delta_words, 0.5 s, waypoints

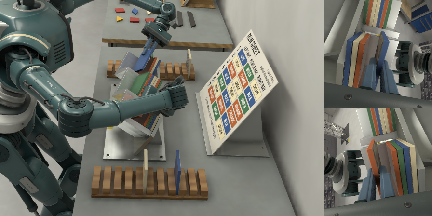R -1 792 1256, -42 58 70, 82 57 2, 9. L -7 798 1638, -38 58 -72, -82 -57 -3, 9. Base. Camera 982, 4 54 84, 100 -7 0

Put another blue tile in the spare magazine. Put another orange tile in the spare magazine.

R left 7 down 21 tipaway 0 close 9 L left 6 down 21 tipaway 0 close 9 B500500500
